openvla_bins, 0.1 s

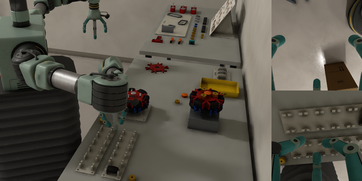R -84 134 1223, 2 89 46, -75 32 -58, 34, tips 0 -34 146, 18 10 146, -18 11 147. L -251 -356 1921, -2 87 49, 12 49 -86, 133, tips 0 75 147, 64 -37 147, -65 -37 146. Base. Camera 1651, 2 -87 -50

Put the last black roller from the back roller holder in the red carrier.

128 142 110 130 111 117 62 128 128 128 128 128 128 128 128 128 128 128 128 128 128 128 240 128 128 128 128 128 128 128 128 128 128 128 128
